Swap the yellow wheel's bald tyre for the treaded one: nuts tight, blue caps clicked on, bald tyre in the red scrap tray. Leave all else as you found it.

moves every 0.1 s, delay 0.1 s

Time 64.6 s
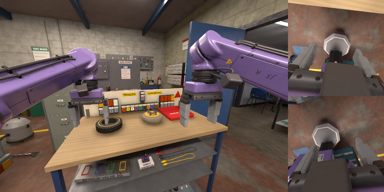C512 R544540321500600500598500521094e592528267 L451547333500600500598500521094e438528258 E488513

hold
R500498500 L500498500
R500495500e500495500 L500494500e500495500
R500489500e501489500 L500489500e500488500
R500482499e501482501 L500483500e499480499
R500477499e500477500 L500477500e500477500
R500471500e497473498 L500471500e501477502
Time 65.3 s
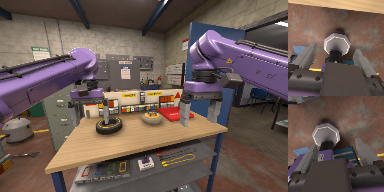C512 R544539321500600500598500521094e592528267 L451547333500600500598500521094e438528258 E488513

R500469500e494471497 L500468500e503478504
R500471500e496472498 L500471500e502477503
R500474500e499474499 L499474500e501476501
R500475500e500475500 L500476500e500475500
R500475500e500475500 L500475500e500475500
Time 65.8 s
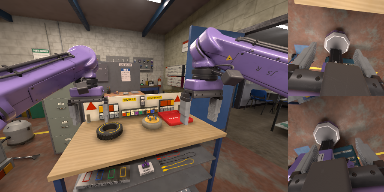C512 R544538321500600500598500521094e591526266 L451545333500600500598500521094e438528259 E488513

R500476500e501476501 L501476500e499475499
R500476500e501476500 L500475500e500475500
R500475500e500475500 L500475500e500475500
R500474500e499475500 L500474500e500475500
R500474499e500475500 L500475500e500475500
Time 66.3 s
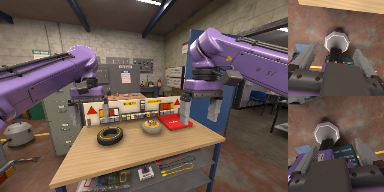C512 R544538321500600500598500521094e591526266 L451545333500600500598500521094e438528259 E488513

R500475499e500475500 L500475500e500475500
R500476500e501476500 L500476500e500475499
R500476500e500475500 L500475499e500475500
R500476500e500476500 L500475499e500475500
R500476500e501476501 L500476500e499475499
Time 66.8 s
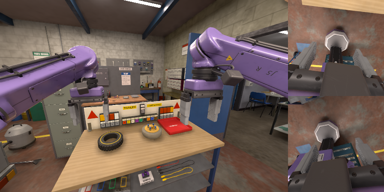C512 R544538321500600500598500521094e590527266 L451545333500600500598500521094e438529259 E488513

R500475500e500476501 L500476500e500475500
R500476500e501476501 L500477500e500475499
R500480500e504479502 L499480500e498474497
R500486500e506483503 L500485500e497477496
R500492500e505491503 Le498485497
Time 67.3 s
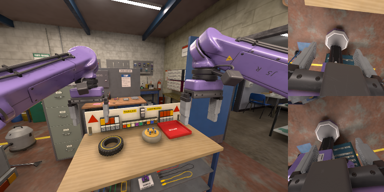C512 R544538321500600500598500521094e591527266 L451546333500600500598500521094e438529259 E488513

L500497500
hold
hold
hold
hold
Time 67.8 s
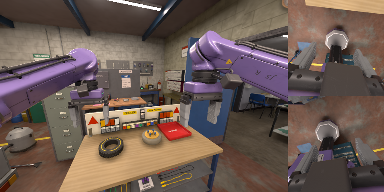C512 R544540321500600500598500521094e592528267 L451547333500600500598500521094e437528258 E488513

B500500499
B502500492
B505500481
L501500501 B508500468
R502501501 L502500502 B511500457
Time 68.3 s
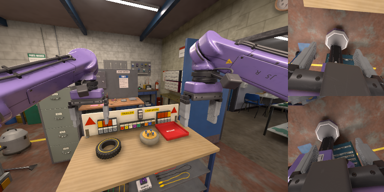C512 R544540321500600500598500521094e592528268 L451547333500600500598500521094e438528257 E488513

B514499447
R502500500 L502500501 B516499438
B517499432
B518499427
B520499422
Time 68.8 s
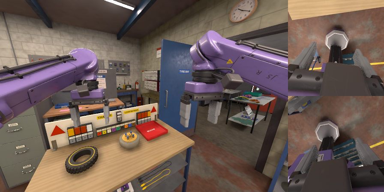C512 R545540321500600500598500521094e593528267 L451547333500600500598500521094e438528258 E488513

L501499500 B521498420
R501500500 B520498421
B519498424
B518499429
B517499434
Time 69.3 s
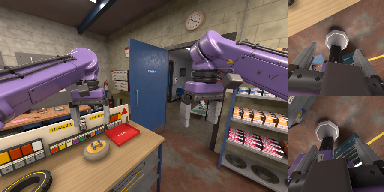C513 R545540321500600500598500521094e591528268 L452547333500600500598500521094e437528255 E488513

B515499441
L499500499 B513499449
R499500500 L499500499 B510499460
B508499472
L498499498 B504500484
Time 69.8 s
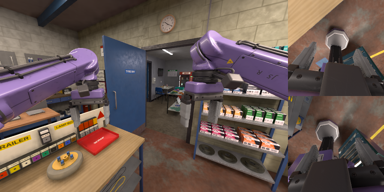C513 R545540321500600500598500521094e592528266 L452547333500600500598500521094e438528258 E488513

R497499499 L497499498 B503500495
B510500500
B524500501
B538500501
R500503509 B549500501
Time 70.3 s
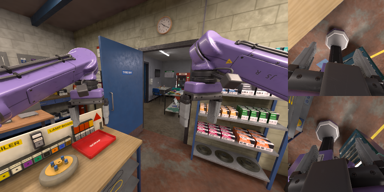C512 R544539321500600501598500521094e592528268 L451546333500600501598500521094e438528259 E488513

B557500501
B562500501
B563500501
B559500501
B553500501
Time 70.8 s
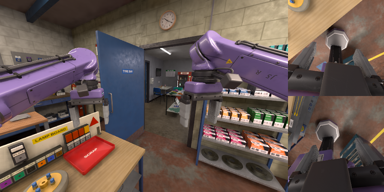C513 R544540321500600500598500521094e593528264 L451547333500600500598500521094e438528255 E488513

B543500500
B531500500
B517500500
B506500503
B502500510
